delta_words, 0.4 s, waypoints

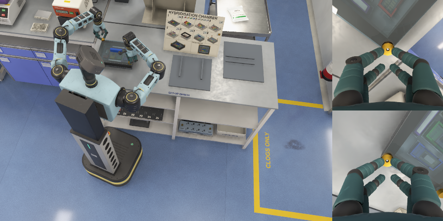R -201 1573 1277, 0 100 -1, -44 0 90, 10, tips 19 -13 131, 19 13 132, -19 14 131, -19 -13 131. L -445 1573 1503, 0 100 0, -86 0 -52, 12, tips 19 14 131, 19 -14 131, -19 -13 131, -19 12 131. Base. Camera 1660, 2 88 48, 100 -3 0

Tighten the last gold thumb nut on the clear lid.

R down 2 ccw 1 close 4t500500499i500497499m500494500r500508500 L left 1 ccw 1 close 12t500499500i500503500m500508500r500492500 B500500500
